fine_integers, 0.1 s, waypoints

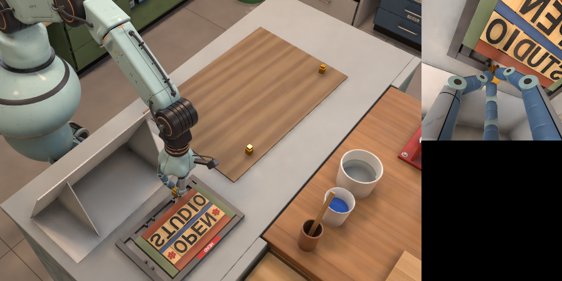R -105 -647 64, -8 -2 -100, -99 7 8, 7, tips 0 -6 145, 12 7 148, -13 6 148. Base. Camera -593 -1112 1116, 50 36 -79, 60 -80 1
-10536,-64665,6446,20904,-22491,-680,677,0,-602,14523,1214,704,14839,-1255,644,14802,0,0,0

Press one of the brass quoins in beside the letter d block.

-10575,-64945,5446,20700,-22798,-931,0,0,77,14159,-449,135,13969,249,196,14052,5,6,-5
